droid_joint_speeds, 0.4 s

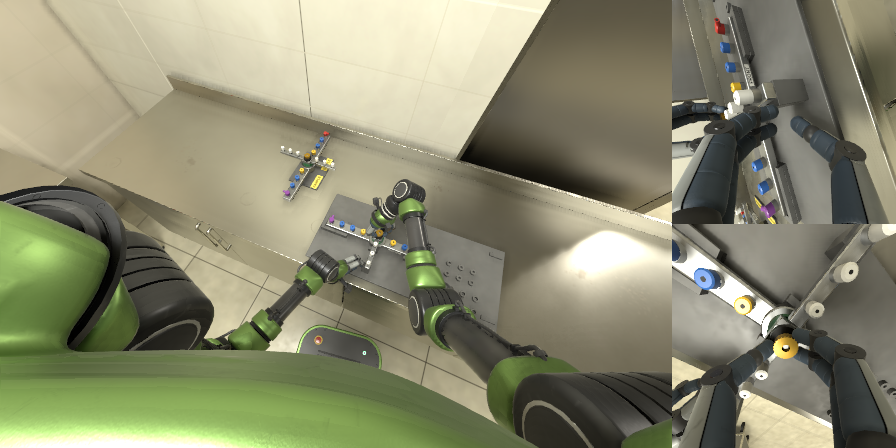R joints -15 20 73 36 -103 75, 538 -42 103, 3 -4 -100, 56 -82 5, 18, tips 0 -18 146, 12 17 147, -12 16 147. L joints -26 -18 103 4 -73 -19, 405 16 65, 56 -55 -62, -44 43 -79, 13, tips 0 16 145, 12 -14 146, -12 -14 146. Torso joints 824. Base. Camera 97 16 941, 46 12 -88, 24 -97 0

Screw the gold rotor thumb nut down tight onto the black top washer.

[0.01, -0.21, 0.30, 0.02, 0.70, 1.08, 0.99, 0.000, 0.031, -0.015, 0.000, -0.022, -0.010, 0.000, -0.021, -0.009, 0.00, 0.00, 0.00, 0.00, 0.00, 0.00, 0.89, 0.000, 0.000, 0.000, 0.000, 0.000, 0.000, 0.000, 0.000, 0.000, 0.000, 0.000, 0.000, 0.000]
